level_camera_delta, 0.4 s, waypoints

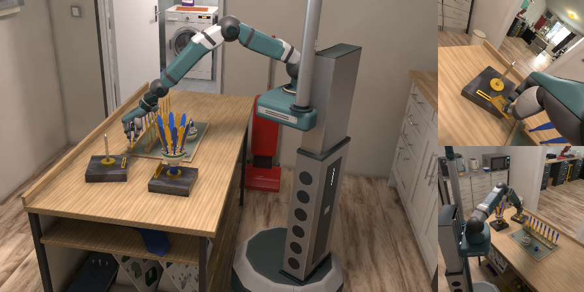R -332 749 1552, 0 99 -12, -100 0 -3, 0, tips 15 38 124, 16 53 126, 6 45 62. Base. Camera 882, 1 45 90, 100 -3 0

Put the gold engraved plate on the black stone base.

R468523458497498500501t501508497i501493498m500500500 B500500500
